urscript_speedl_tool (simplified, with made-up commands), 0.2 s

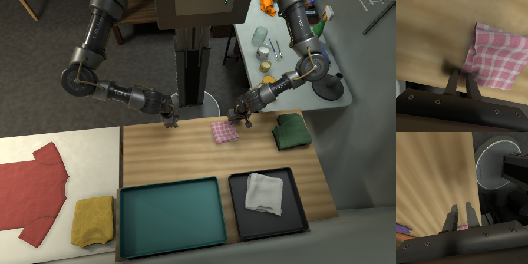R -65 944 437, 24 97 3, -12 0 99, 19. L 246 1017 485, -4 100 -1, -98 -4 -18, 20. Base. Camera 1831, 4 92 38, 100 -5 0

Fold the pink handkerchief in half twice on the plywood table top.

right: speedl(in_tool([0.000, 0.000, 0.000, 0.00, 0.00, 0.00]), a=5)
right: rq_move(210)
left: speedl(in_tool([0.000, 0.000, 0.000, 0.00, 0.00, 0.00]), a=5)
left: rq_move(209)
set_base([0.000, 0.000, 0.00])
